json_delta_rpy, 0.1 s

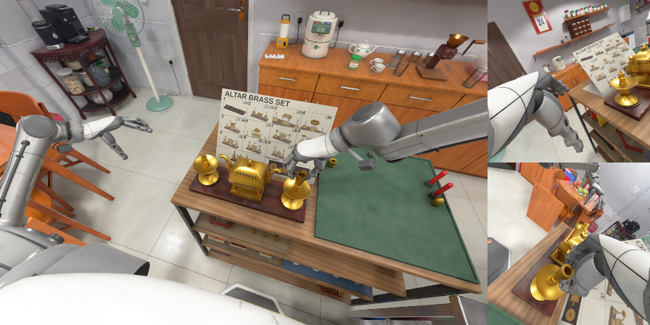R 506 -39 173, 0 0 -100, -8 100 0, 31, tips 15 27 134, 26 75 136, 7 75 135, -11 43 71. L 467 524 177, 25 -38 -89, -88 30 -38, 104, tips 9 10 133, 25 -112 135, 6 -113 135, -11 -113 131. Base. Camera 128 25 652, 60 19 -78, 30 -95 0

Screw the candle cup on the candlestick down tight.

{"right": {"position": {"x": -0.2, "y": -0.3, "z": 3.0}, "grip": 0.26, "thumb": {"thumb_x": 1.4, "thumb_y": 3.0, "thumb_z": 0.1}, "index": {"index_x": -0.7, "index_y": -5.0, "index_z": 0.0}, "middle": {"middle_x": 0.0, "middle_y": -3.6, "middle_z": 0.1}}}
